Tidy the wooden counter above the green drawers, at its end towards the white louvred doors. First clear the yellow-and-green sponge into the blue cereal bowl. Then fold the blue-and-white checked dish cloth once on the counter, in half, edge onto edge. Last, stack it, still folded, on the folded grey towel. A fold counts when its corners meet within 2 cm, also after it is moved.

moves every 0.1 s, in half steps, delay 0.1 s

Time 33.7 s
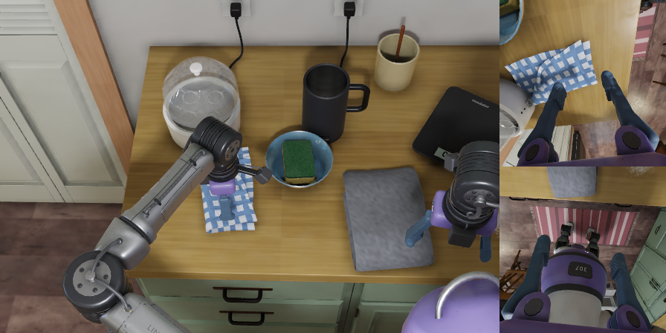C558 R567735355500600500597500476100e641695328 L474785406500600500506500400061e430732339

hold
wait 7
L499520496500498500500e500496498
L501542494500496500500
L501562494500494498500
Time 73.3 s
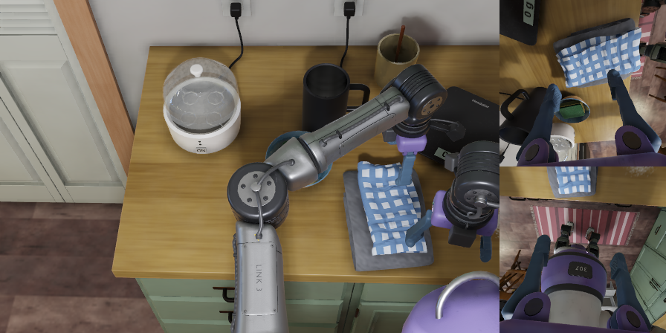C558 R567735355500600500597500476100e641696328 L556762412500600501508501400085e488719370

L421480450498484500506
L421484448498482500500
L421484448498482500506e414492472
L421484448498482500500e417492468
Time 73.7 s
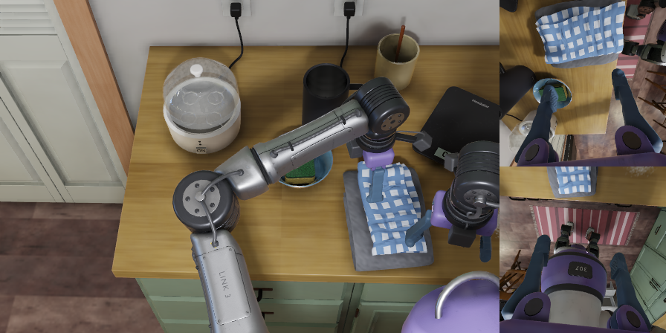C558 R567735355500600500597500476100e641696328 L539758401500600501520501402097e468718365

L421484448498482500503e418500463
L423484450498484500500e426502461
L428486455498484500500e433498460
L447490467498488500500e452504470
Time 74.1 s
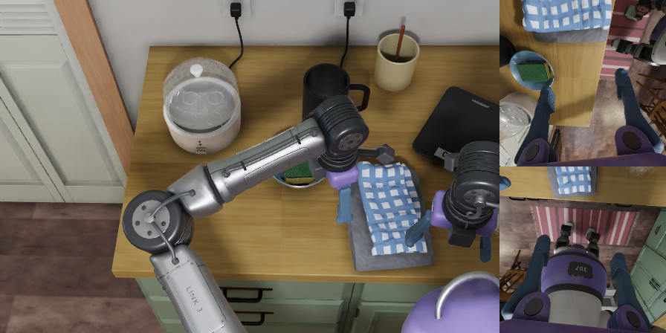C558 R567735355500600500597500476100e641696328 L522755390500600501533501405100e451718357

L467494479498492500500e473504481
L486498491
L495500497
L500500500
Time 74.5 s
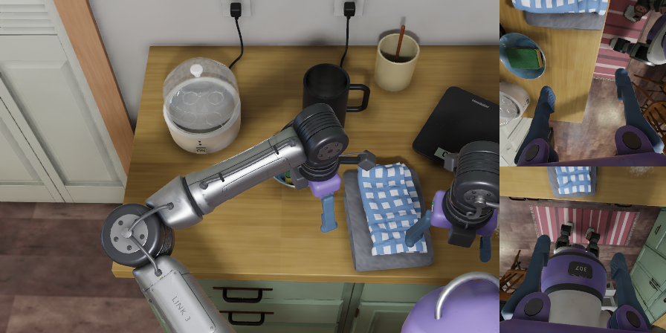C558 R567735355500600500597500476100e641696328 L517754387500600501536500407100e447719354

hold
hold
hold
hold
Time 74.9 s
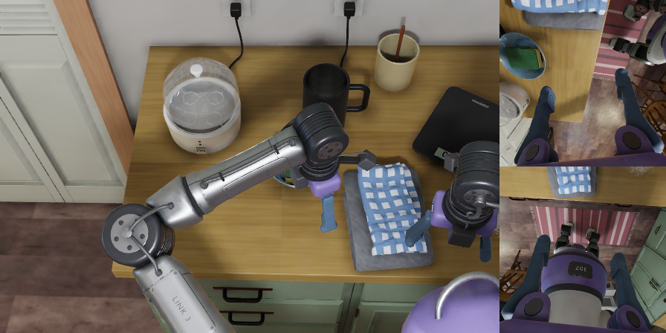C558 R567735355500600500597500476100e641696328 L517754387500600500536500407100e447718354

hold
hold
hold
hold
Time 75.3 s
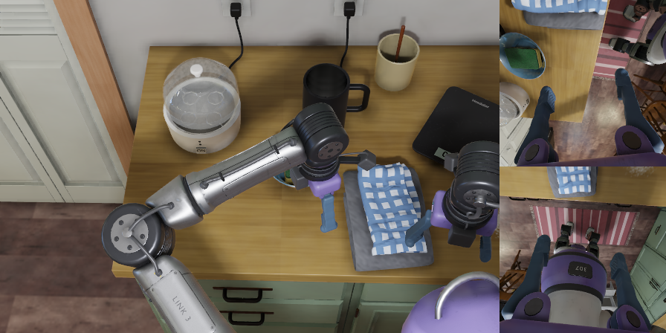C558 R567735355500600500597500476100e641696328 L517754387500600500536500407100e447718354

done
